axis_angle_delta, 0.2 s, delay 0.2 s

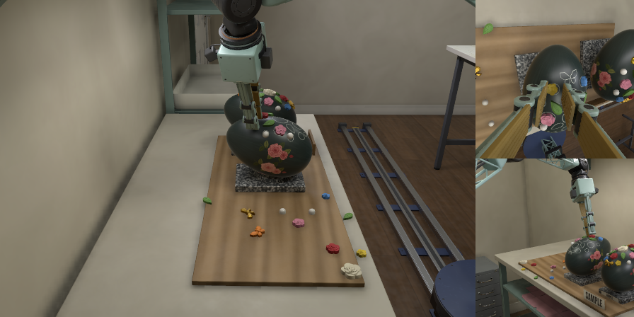R 965 237 1081, -11 -43 -89, -20 -87 45, 27. Base. Camera 965 1257 1446, 4 -90 -43, -100 -4 -1

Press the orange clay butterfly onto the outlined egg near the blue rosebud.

position: 0.2 3.4 1.8; rotation: 0.43 0.31 0.85 4.9; gripper: 3.5
base: 0.0 0.0 0.0
